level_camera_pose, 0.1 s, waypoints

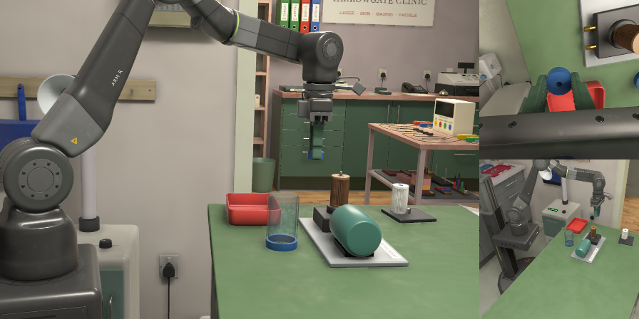R 175 207 1197, 0 100 -1, 1 -1 -100, 31. Camera 352, 1 19 98, 100 -3 0
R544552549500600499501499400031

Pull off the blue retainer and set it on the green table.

R543565552500600500501500400000
